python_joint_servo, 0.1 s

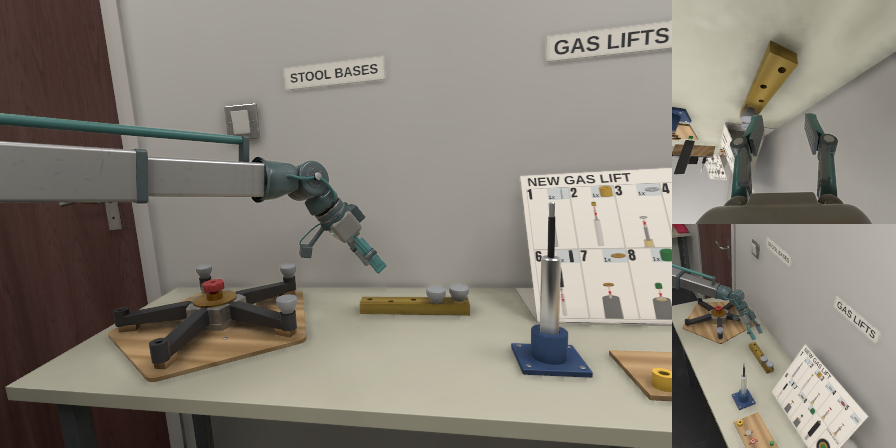R joints 73 83 176 176 -13 -49 23, 279 -904 106, -1 -58 -81, 100 -2 0, 53. Torso joints 662. Base. Camera -498 -563 343, 93 -32 -17, -33 -94 -7
arm.servo_j([1.281, 1.446, 0.176, 0.176, -0.230, -0.862, 0.408])
arm.gripper.move(0.053)
torso.move(0.662)
base.move(0.000, 0.000, 0.000)

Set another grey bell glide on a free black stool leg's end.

arm.servo_j([1.345, 1.444, 0.198, 0.198, -0.227, -0.854, 0.395])
